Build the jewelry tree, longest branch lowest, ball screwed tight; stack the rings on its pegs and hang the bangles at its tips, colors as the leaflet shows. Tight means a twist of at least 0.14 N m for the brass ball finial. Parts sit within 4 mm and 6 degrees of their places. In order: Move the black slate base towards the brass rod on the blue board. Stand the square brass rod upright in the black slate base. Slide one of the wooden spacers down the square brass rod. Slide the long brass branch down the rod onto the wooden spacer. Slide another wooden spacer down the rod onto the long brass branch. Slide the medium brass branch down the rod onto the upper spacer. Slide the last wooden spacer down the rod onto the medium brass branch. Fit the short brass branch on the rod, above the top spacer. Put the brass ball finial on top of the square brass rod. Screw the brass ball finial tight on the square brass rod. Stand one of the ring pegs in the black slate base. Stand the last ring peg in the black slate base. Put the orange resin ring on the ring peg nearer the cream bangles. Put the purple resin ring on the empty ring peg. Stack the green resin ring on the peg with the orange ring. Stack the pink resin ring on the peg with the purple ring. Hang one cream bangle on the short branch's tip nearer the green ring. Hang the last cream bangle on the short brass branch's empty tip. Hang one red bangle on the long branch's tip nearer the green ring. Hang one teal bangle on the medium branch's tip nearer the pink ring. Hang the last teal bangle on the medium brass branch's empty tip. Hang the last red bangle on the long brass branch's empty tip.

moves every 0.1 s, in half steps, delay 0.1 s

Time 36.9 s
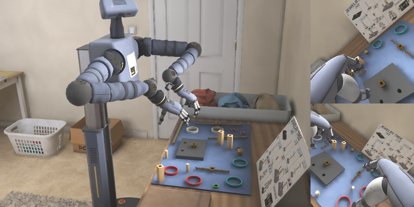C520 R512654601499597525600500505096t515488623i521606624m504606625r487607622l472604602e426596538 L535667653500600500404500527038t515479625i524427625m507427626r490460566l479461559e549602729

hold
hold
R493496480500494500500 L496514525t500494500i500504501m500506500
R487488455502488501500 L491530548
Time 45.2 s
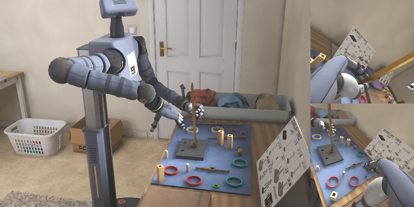C520 R503644565489595528594500535096t515488623i521606624m504606625r487607622l472604602e411577543 L542666653477500403403501523008t515466624i524444626m506443624r490457556l478459551e485661770

L487512498500494500500
L493512500500496500500
L502512501499498504500
L508512503498500506500
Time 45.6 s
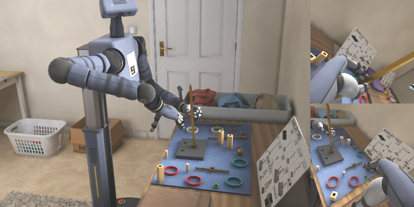C520 R503644565489595528594500535096t515488623i521606624m504606625r487607622l472604602e411577543 L540669652481500402402501519008t515466624i524444626m506443624r490457556l478459551e480663769

L511510506497500508500
L511508506497500508500
L508506503
L502504501499500502500
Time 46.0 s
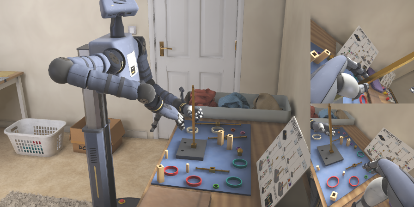C520 R503644565489595528594500535096t515488623i521606624m504606625r487607622l472604602e411577543 L542670653481497402402496519008t515466624i524444626m506443624r490457556l478459551e481663768

L500502500
hold
L500504500
L500516500
